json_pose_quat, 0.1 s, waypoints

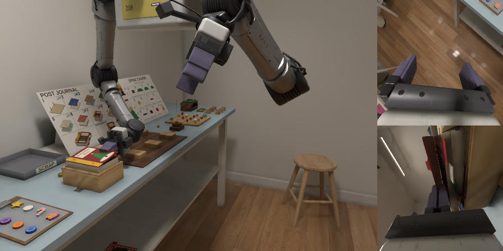R 207 -93 99, 95 26 -15, -14 -4 -99, 2. L 330 380 384, 55 -8 -83, -63 -70 -34, 94. Base. Camera 758 720 443, -75 -61 -26, -63 78 -1
{"right": {"position": [0.207, -0.093, 0.099], "rotation": [0.520, -0.601, 0.460, -0.396], "gripper": 0.002}, "left": {"position": [0.330, 0.380, 0.384], "rotation": [0.075, -0.878, 0.381, -0.280], "gripper": 0.094}, "base": [0.000, 0.000, 0.000]}

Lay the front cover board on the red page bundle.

{"right": {"position": [0.208, -0.093, 0.101], "rotation": [0.513, -0.607, 0.467, -0.389], "gripper": 0.013}}
